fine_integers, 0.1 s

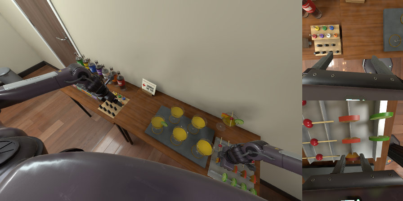R 313 -368 52, 0 0 -100, -96 26 0, 39. L 473 342 243, 27 -13 -96, -43 -90 0, 110. Base. Camera 126 17 818, 56 14 -81, 23 -97 0
31262,-36812,5204,-19076,24961,-73,3932,47318,34214,24272,29677,-6633,4483,11000,0,0,0

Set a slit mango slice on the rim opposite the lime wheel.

31264,-36829,5150,-19071,24960,-77,3727,47325,34202,24270,29682,-6634,4485,11000,9,17,5
